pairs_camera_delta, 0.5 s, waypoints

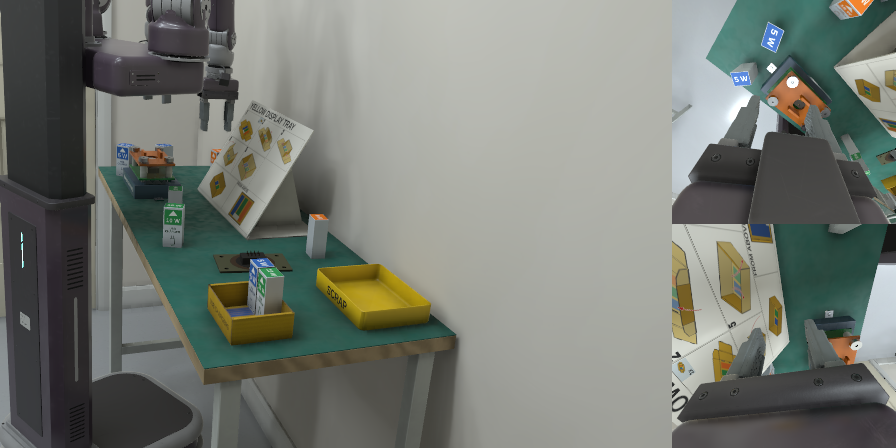R -312 -255 1813, -10 95 30, -87 6 -49, 53. L -507 -360 1978, -9 95 31, 84 24 -48, 62. Base. Camera 1367, 10 -95 -31

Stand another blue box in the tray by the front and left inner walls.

R: position x=+1 y=+0 z=-1 rotation rx=+0.1 ry=+0.0 rz=+0.1 | L: position x=+1 y=+0 z=-1 rotation rx=+0.1 ry=+0.0 rz=+0.1 | base forward=+5 left=+32 turn_left=+5.2
